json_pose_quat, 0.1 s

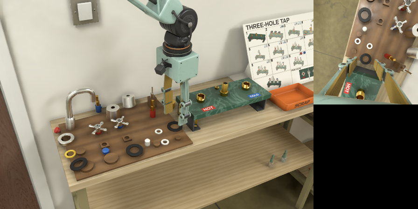R 1024 200 63, 2 0 -100, -17 98 0, 70. Camera 588 -576 720, 35 74 -57, 91 -42 1
{"arm": {"position": [1.024, 0.200, 0.063], "rotation": [0.010, -0.087, 0.996, 0.000], "gripper": 0.070}}

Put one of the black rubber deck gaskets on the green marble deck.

{"arm": {"position": [1.023, 0.200, 0.060], "rotation": [0.001, -0.087, 0.996, 0.000]}}
